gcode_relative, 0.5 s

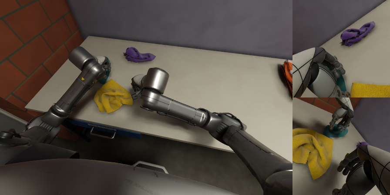R 493 132 926, 4 2 -100, 74 67 5, 42, tips 14 22 134, 25 80 135, 6 80 135, -11 80 132. L 597 355 924, 7 0 -100, -99 -13 -7, 42, tips 14 -22 135, 25 -80 135, 7 -80 135, -11 -81 131. Base. Head 12 55. Camera 125 17 1438, 56 12 -82, 21 -98 0

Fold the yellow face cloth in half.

T1 G91 G1 X-2.0 Y39.0 Z-25.6 A-0.5 B1.3 C6.1 S39.9
T1 M100 (thumb) -0.2 -3.5 0.1
T1 M100 (index) 0.0 1.2 -0.1
T1 M100 (middle) 1.0 -0.1 0.0
T2 G91 G1 X0.2 Y-0.3 Z-23.3 A0.0 B1.3 C2.6 S40.0
T2 M100 (thumb) 0.0 -0.9 -1.5
T2 M100 (index) 0.0 1.1 0.0
T2 M100 (middle) 0.0 0.9 0.0
